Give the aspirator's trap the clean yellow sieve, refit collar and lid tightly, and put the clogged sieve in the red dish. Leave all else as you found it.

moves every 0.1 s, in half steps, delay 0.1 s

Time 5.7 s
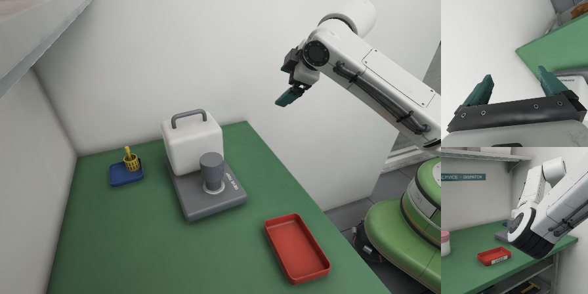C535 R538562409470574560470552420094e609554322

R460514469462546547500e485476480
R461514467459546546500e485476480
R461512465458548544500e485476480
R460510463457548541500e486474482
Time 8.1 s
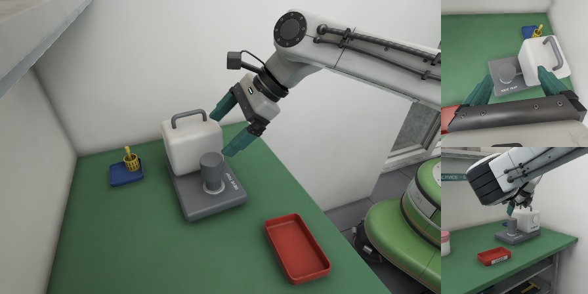C535 R497566362432574502477477595094e596525303

R489494479476516504500e499490494
R490494482479514503500e498492496
R492496486484510503500e498492496
R494496492487508501500e499494498
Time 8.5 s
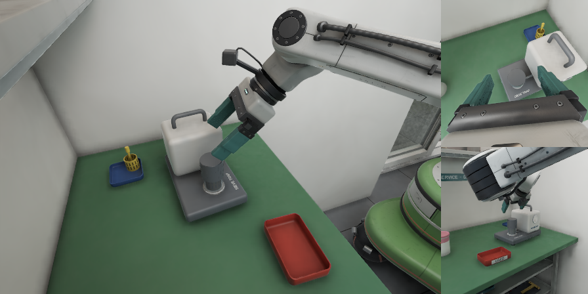C535 R494565357430572497490493599094e596522302

R497496493492506501500
hold
hold
hold
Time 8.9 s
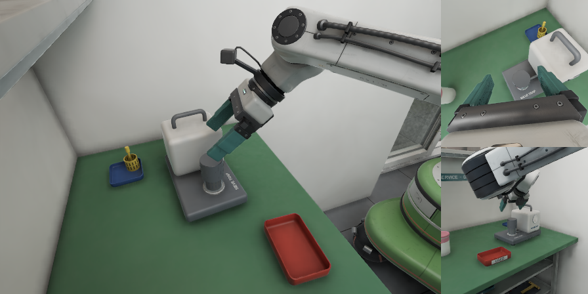C535 R493565356429570496494500600094e596521301

hold
R503500497 B501500499
R508500492 B502500497
R511500486499498498500 B503499495
R514498483 B505499493
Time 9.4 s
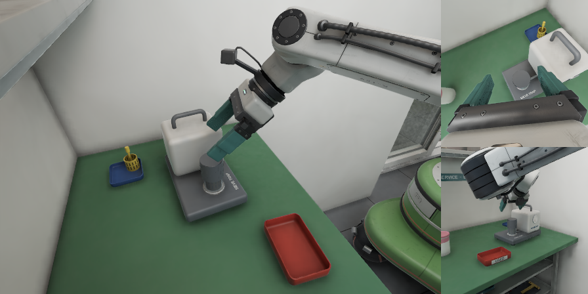C535 R493565356429571496494500600094e596522301

R518498477500496500500 B507498491
R524500470500494500500 B508498490
R527500466500494500500 B509498488
R532498462500494500500 B510498486
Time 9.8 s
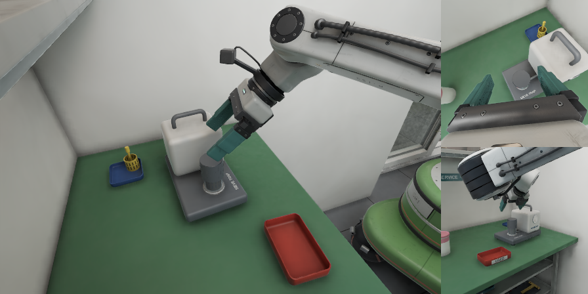C535 R493565356430571496494500600094e594522299

R534500459500494500500 B511498485
R537500455500492500500 B512497483
R539500450500492500500 B513497482
R543500448500492500500 B514497481
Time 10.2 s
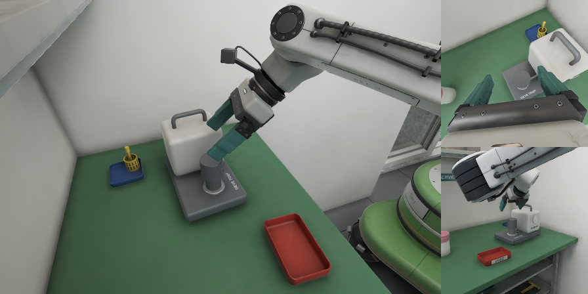C535 R493565356429571496494500600094e591524297

R546500445500492500500 B515496480
R546502445499490498500 B515496479
R548500444499490498500 B515496478
R551498441500490500500 B516497478
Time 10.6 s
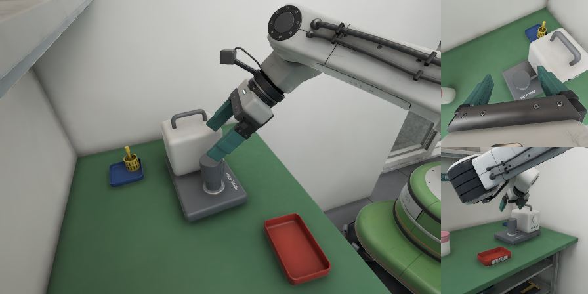C535 R493565356430571496494500600094e588525294

R549500442500490500500 B516497478
R548500440500490500500 B516496478
R550500443500492500500e560508467 B516496478
R549500442500492500500e561508469 B516496478
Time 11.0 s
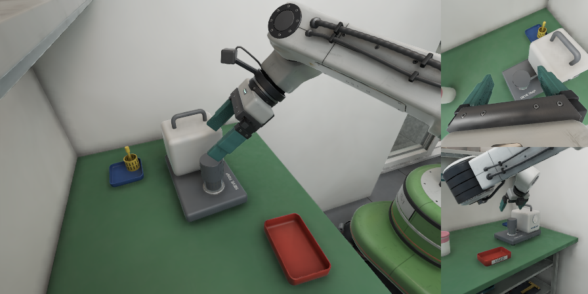C535 R493565355429571496494500600094e586526292

R548498444499492498500e559504470 B515496479
R547500447499492498500e555500472 B515497480
R543500448500492500500 B514497480
R541500449500492500500 B513497481
